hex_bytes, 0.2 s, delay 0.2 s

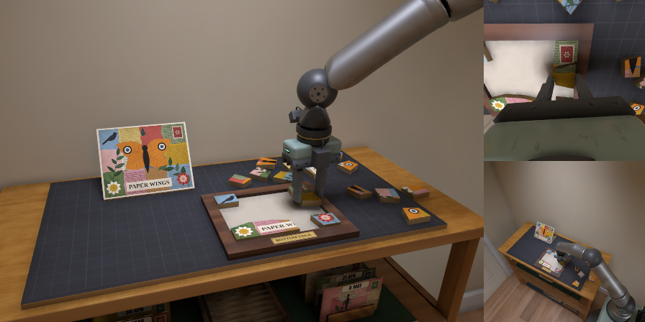R 145 403 761, 0 100 0, 93 0 38, 42. Base. Camera 449, 1 40 92, 100 -1 0

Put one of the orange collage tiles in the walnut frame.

80480480F800800800A61800800800
